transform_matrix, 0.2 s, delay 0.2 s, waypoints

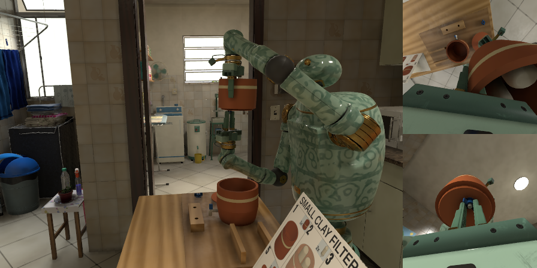R 413 -143 405, -4 1 100, 90 44 3, 17. L 420 -60 492, 4 4 -100, -48 -87 -5, 10. Base. Camera 635 1065 540, -8 -98 -18, -100 8 -2
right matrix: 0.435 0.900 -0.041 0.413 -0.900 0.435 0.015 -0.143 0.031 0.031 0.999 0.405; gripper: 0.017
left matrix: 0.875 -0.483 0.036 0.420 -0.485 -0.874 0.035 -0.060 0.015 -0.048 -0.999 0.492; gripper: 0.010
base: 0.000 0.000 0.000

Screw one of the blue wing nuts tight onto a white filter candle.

right matrix: 0.448 0.893 -0.041 0.413 -0.893 0.449 0.015 -0.142 0.032 0.030 0.999 0.405; gripper: 0.000
left matrix: 0.874 -0.485 0.025 0.418 -0.485 -0.874 0.012 -0.061 0.016 -0.023 -1.000 0.499; gripper: 0.000
base: -0.001 0.000 0.000
